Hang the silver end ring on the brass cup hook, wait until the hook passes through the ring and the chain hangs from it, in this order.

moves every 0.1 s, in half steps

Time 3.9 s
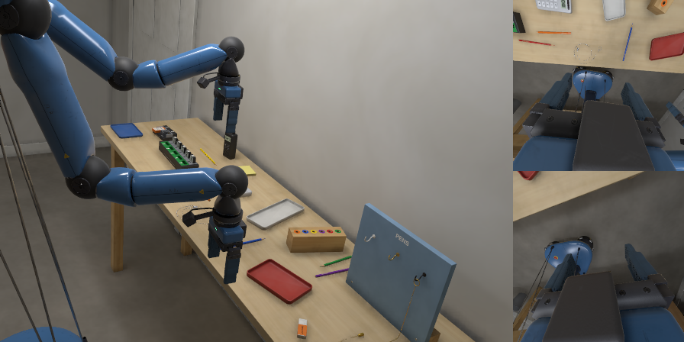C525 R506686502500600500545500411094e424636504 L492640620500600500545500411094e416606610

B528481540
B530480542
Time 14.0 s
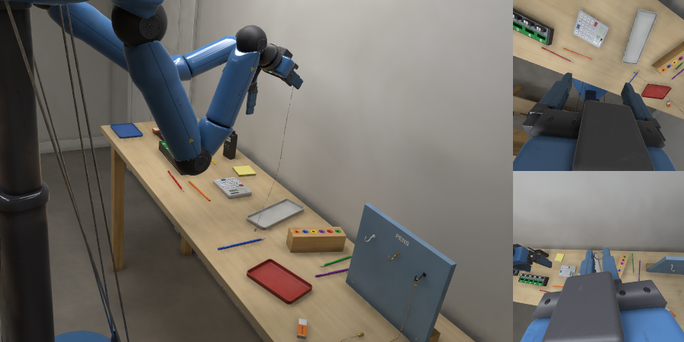C525 R540594598559555560571502429018e477634543 L501640662500600500572500431094e433606629

R562454424504504495500
R564470416500506497500
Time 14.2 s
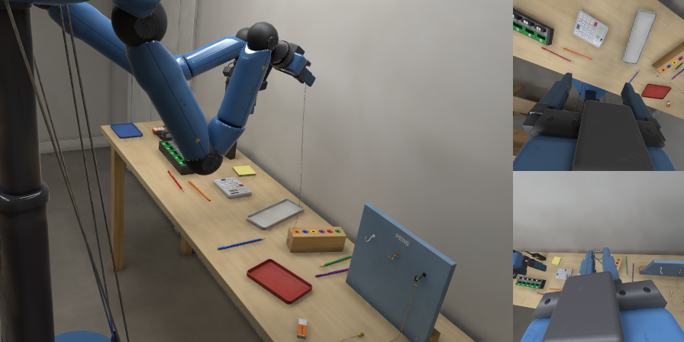C525 R547589590560553560570502429018e484632541 L501640662500600500572500431094e433606629

R563484412497508500500
R561496407497508503500
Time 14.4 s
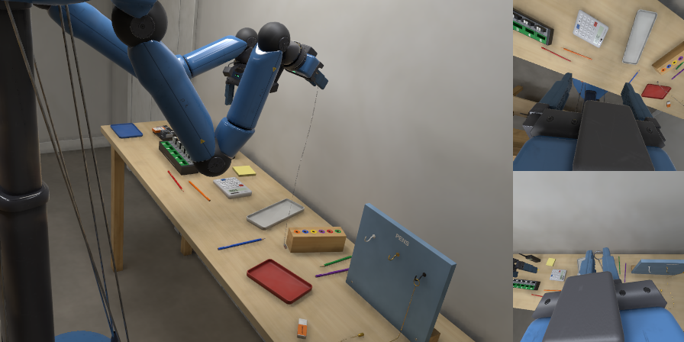C525 R554587580562553558568501427018e489630536 L501640662500600500572500431094e433606629

R561504407496508505500
R561510407495510506500
